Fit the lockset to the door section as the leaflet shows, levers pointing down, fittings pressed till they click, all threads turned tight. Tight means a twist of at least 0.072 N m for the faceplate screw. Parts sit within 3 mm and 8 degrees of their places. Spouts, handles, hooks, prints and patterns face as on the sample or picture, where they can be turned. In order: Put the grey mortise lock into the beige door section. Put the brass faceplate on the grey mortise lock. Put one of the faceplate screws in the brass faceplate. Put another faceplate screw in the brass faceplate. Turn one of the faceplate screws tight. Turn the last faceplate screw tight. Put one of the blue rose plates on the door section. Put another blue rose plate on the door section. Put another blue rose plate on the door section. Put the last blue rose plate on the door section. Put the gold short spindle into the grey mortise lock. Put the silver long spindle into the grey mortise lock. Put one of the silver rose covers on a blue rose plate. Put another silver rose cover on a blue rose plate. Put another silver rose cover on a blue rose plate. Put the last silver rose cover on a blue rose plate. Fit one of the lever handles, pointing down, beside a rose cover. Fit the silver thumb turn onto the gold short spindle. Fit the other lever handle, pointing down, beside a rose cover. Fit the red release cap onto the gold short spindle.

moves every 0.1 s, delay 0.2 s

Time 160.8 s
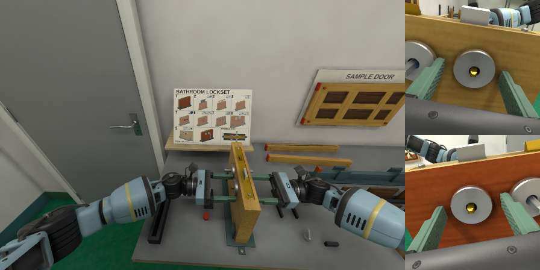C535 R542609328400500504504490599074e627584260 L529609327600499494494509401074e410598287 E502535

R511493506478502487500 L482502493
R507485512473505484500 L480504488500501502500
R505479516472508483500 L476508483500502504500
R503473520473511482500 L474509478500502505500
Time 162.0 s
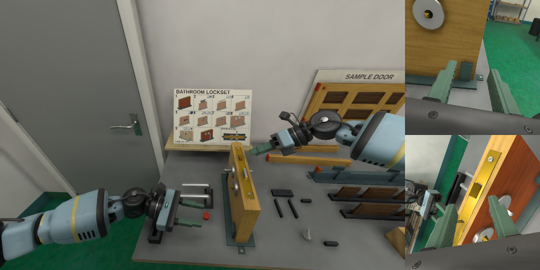C535 R543583350429567520567557548043e623539277 L498619304597521488486508401043e378585273 E502535

R476494518487531491500 L480508483500503509500
R475502515488532491500e455458518 L484508486500503508500
R474506513489533492500 L489506491500503507500
R473511510490533493500 L494504495500502505500
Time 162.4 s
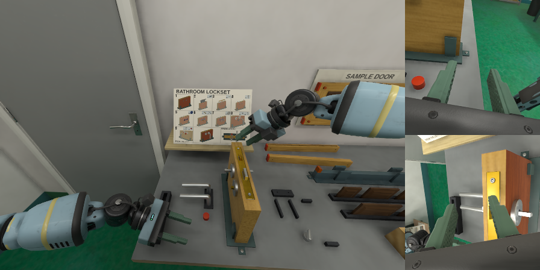C535 R535579358449581530585552507043e612526283 L489623297593533484481506402043e373579271 E502535

R473519506491533494500e445481516
R473524503492534494500e446493516
R473528500493534494500e448507518
R475533497493534494500e449515517
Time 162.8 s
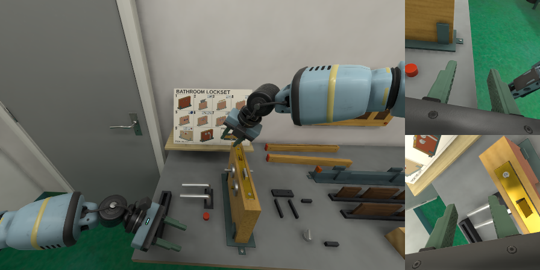C535 R524584362475590535582540458043e589513291 L486625294590540482478504403043e372576271 E502535

R476539494493534494500e448524517 L500500500
R479544491492533492500e447531514
R482548488492533491500e448540512
R487549486491531490500e455552509
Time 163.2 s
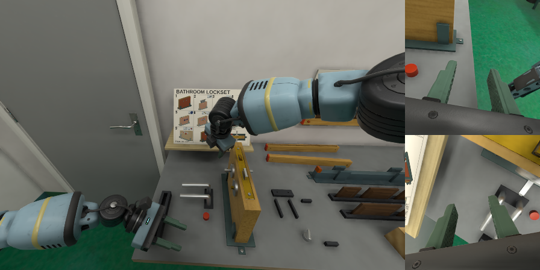C535 R512601361505595530548524416043e560523299 L486625294590540481478504403043e372576271 E502535

R492552483490528488500e461563504
R498544484491523489500e467559499
R502536485492517490500e473549495
R504521491495510493500e483530495
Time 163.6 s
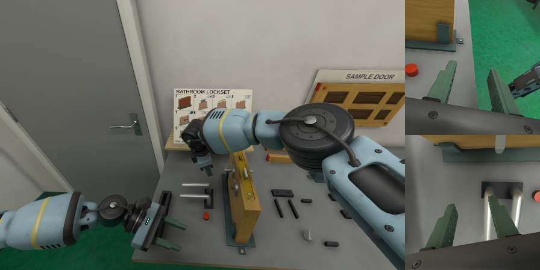C535 R507622355529595509509506401043e543547301 L486625294590540482478505403043e372576271 E502535

R502510495498504497500e493513497
hold
hold
hold
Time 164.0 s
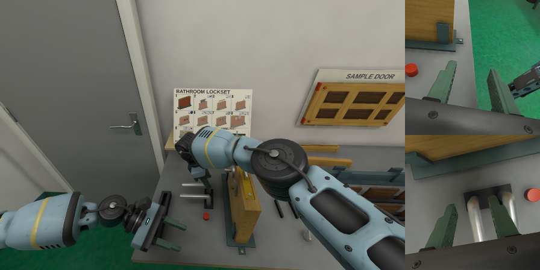C535 R508630351538593498496499400043e538555300 L486625294590540482478505403043e372575270 E502535

hold
R500507501500500500491
R501515501
R501519501500500501500
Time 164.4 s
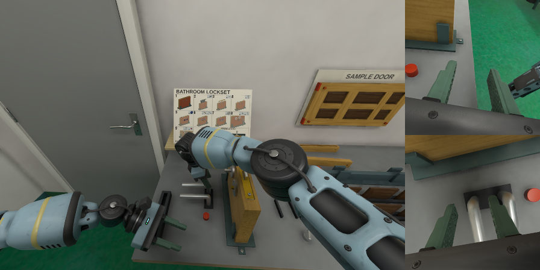C535 R508630351537593498496500400043e538555300 L486625294590540482478505403043e372576271 E502535

R501518502
R501516501
R500513500
R500508500
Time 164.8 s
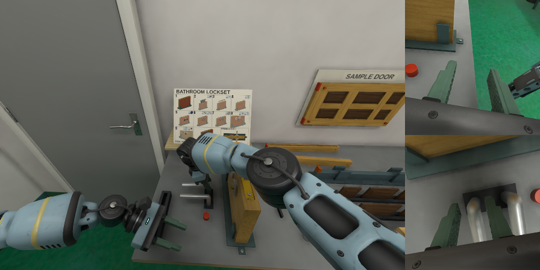C535 R508637352537593498496500400034e536560299 L486625294590540482478505403043e372576271 E502535

R500505500501500500466e501507499
Re502505500
hold
hold
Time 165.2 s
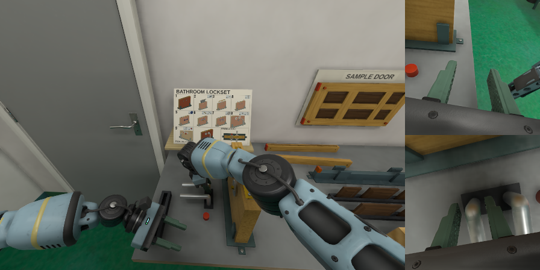C535 R508641352537593499496500400027e536564298 L486625294590540482478505403043e372576271 E502535

R500498500
R500487500
R500476500499499501500
R500473501498494503500
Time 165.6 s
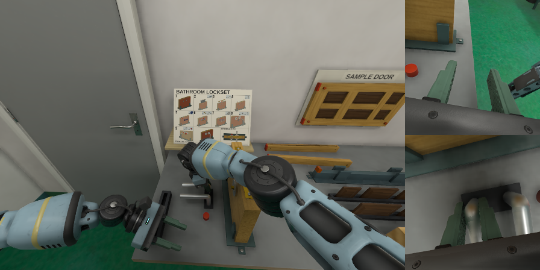C535 R508642352537593499496500400018e536564298 L486625294590540482478505403043e372576271 E502535

R499476501496487506500
R499475503495479510500
R500472506495473513500
R503467508496470514500
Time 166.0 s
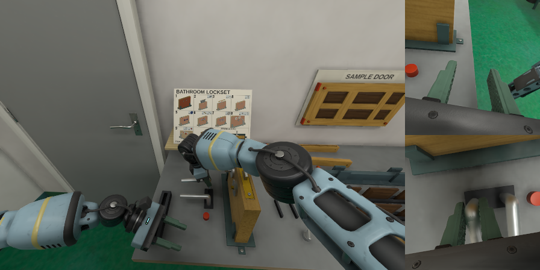C535 R508631352533594500506497400018e542556301 L486625294590540482478505403043e372576271 E502535

R505463510499469513500
R508459512502469512500
R510458513504469512500
R513457513506469512500
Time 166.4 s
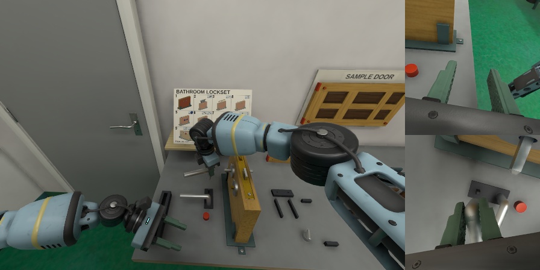C535 R509617356513599505548498412018e558546304 L486625294590539482478505403043e372576271 E502535

R516459512508470511500
R519460511511470510500
R521463509512470509500
R523467508513470509500
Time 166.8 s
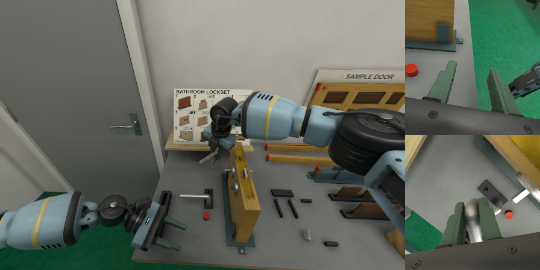C535 R515599361491599515581516444018e577539302 L486625294590539482478505403043e372576271 E502535

R525472507514471509500
R526478504515472509500
R526482502516472510500
R527487500517473510500
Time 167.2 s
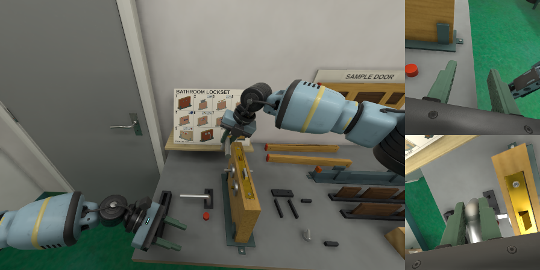C535 R524585364469592525593535489018e595538296 L486625294590539482478505403043e372576271 E502535

R527491498518474511500
R527497495518474512500
R527502494519475512500
R527507492520476513500
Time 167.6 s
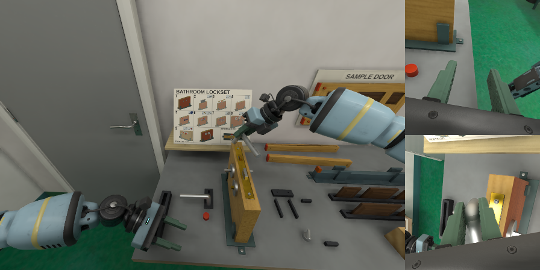C535 R536579364444578529582545536018e612546287 L486625294590540482478505403043e372576271 E502535

R525510491520478515500
R524516489520479517500
R523520487520480518500
R521524486520482520500
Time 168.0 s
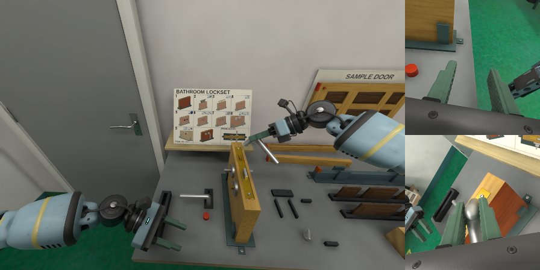C535 R549582360418553523548541577018e623565276 L486625294590540482478505403043e372576271 E502535

R519526486521485523500
R517530485520488525500
R515532485519491525500
R511533486517494525500
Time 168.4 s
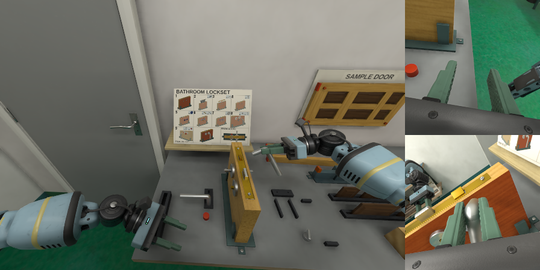C535 R558592354402518512516525596018e620582271 L486625294590540482478505403043e372576271 E502535

R508532488514496525500
R505527490511499521500
R503521493508500516500
R501511496504500509500
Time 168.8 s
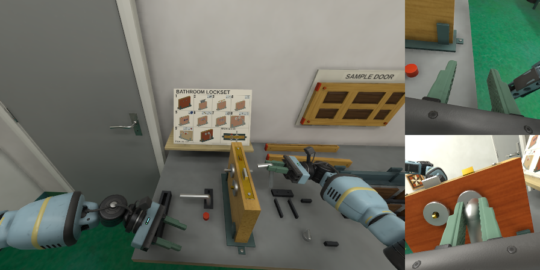C535 R563605349402483505504507600018e610594273 L486625294590540482478505403043e372576271 E502535

hold
hold
hold
R491495498501500499500
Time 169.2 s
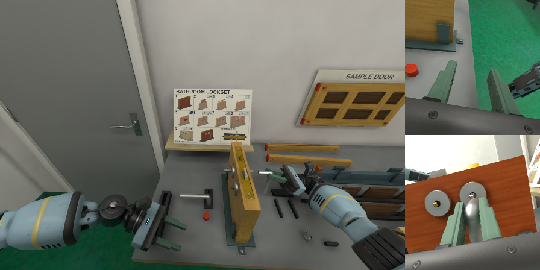C535 R564610347406467504504500600018e601598276 L486625294590540482478505403043e372576271 E502535

R484490497502501499500
R483492498
R485497499
R485499500e501501499
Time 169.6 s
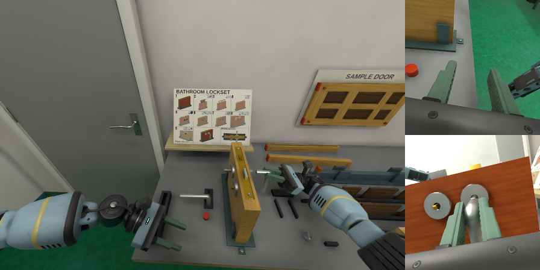C535 R560608346405468503504498600018e604600272 L486625294590540482478505403043e372576271 E502535

R486500501e500501500
R488499501
R489500500
R494499500
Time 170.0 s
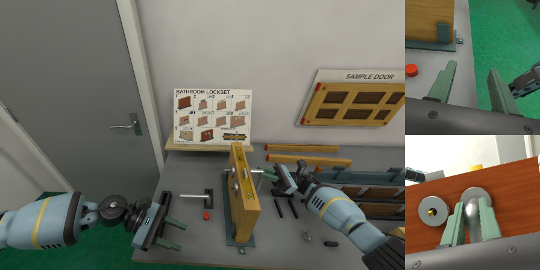C535 R554608347405468504504498600018e604600272 L486625294590540482478505403043e372576271 E502535

hold
hold
R489499500
R482499500
R478499500
